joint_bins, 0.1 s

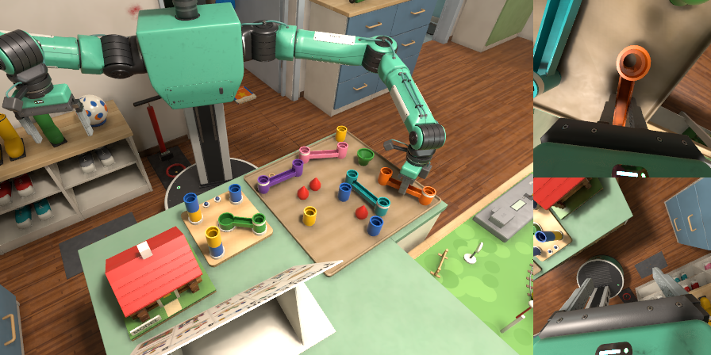R joints 141 66 -119 117 -65 98 -132, 451 -351 1071, 0 0 -100, 0 -100 0, 110. L joints 85 68 -97 75 91 -79 -136, 602 592 789, -1 0 -100, -61 79 0, 23. Torso joints 528. Base. Camera 1192 1 1561, -68 15 -71, 23 97 -1

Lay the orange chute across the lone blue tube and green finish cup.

128 128 128 128 128 128 128 255 131 129 130 130 128 124 129 29 128 128 128 128
